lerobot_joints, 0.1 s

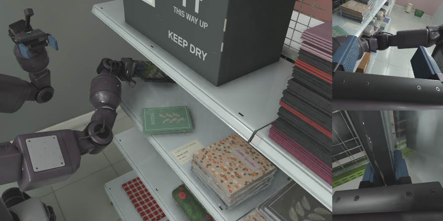R joints 84 9 -45 67 -3 -71 -26, 827 114 1072, 93 1 -37, -37 1 -93, 24. L joints 57 28 17 141 -86 82 11, 437 124 1289, 18 -98 -7, -98 -18 4, 94. Torso joints 194. Camera 294 -925 1788, 42 65 -64, 84 -54 0
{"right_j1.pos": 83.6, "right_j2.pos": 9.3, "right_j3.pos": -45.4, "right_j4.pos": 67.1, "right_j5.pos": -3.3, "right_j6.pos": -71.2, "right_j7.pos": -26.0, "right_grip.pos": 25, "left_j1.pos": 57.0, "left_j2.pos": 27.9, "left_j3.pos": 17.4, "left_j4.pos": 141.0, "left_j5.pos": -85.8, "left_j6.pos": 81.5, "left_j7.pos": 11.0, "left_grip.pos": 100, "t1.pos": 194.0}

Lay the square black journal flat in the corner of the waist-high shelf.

{"right_j1.pos": 83.8, "right_j2.pos": 8.7, "right_j3.pos": -45.6, "right_j4.pos": 64.8, "right_j5.pos": -3.6, "right_j6.pos": -70.3, "right_j7.pos": -25.8, "right_grip.pos": 68, "left_j1.pos": 56.9, "left_j2.pos": 27.9, "left_j3.pos": 17.4, "left_j4.pos": 141.0, "left_j5.pos": -85.7, "left_j6.pos": 81.5, "left_j7.pos": 10.9, "left_grip.pos": 100, "t1.pos": 194.3}
